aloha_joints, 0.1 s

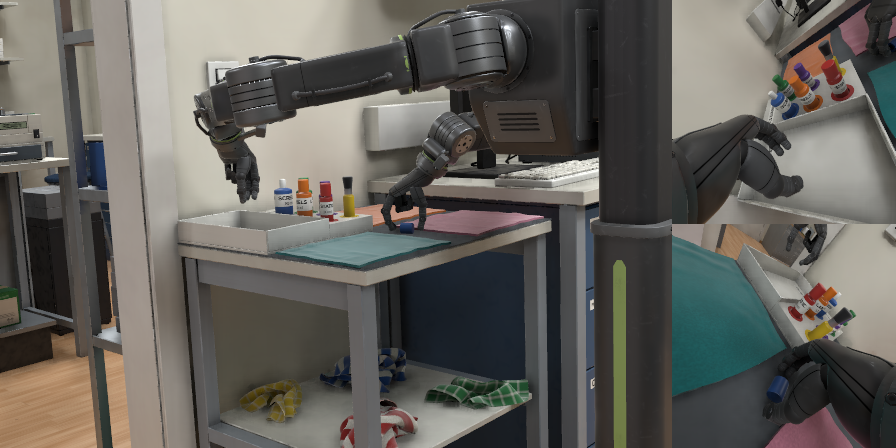R joints 60 43 -88 127 29 -71 65, 424 -59 819, 0 0 -100, 91 42 0, 44, tips 12 11 105, 20 67 105, 6 67 105, -8 34 55, -18 33 49. L joints 79 43 -83 75 101 -55 -33, 617 186 898, 0 0 -100, -53 85 0, 35, tips 13 -15 104, 20 -63 105, 5 -63 105, -8 -34 55, -18 -33 50. Torso joints 678. Base. Camera -671 1260 1095, 69 -71 -15, -72 -69 -5
[1.374, 0.755, -1.443, 1.304, 1.767, -0.959, -0.578, 0.44, 0.013, -0.015, 0.104, 0.020, -0.063, 0.105, 0.005, -0.063, 0.105, -0.008, -0.034, 0.055, -0.018, -0.033, 0.050, 1.053, 0.750, -1.532, 2.214, 0.503, -1.231, 1.132, 0.55, 0.012, 0.011, 0.105, 0.020, 0.067, 0.105, 0.006, 0.067, 0.105, -0.008, 0.034, 0.055, -0.018, 0.033, 0.049, 0.678, 0.000, 0.000, 0.000]

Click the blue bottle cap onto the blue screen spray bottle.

[1.374, 0.755, -1.443, 1.304, 1.767, -0.958, -0.578, 0.44, 0.013, -0.015, 0.104, 0.020, -0.063, 0.105, 0.005, -0.064, 0.105, -0.009, -0.034, 0.056, -0.017, -0.033, 0.049, 1.060, 0.752, -1.526, 2.221, 0.515, -1.239, 1.130, 0.54, 0.012, 0.011, 0.105, 0.020, 0.068, 0.105, 0.005, 0.067, 0.105, -0.008, 0.034, 0.056, -0.017, 0.033, 0.050, 0.678, 0.000, 0.000, 0.000]
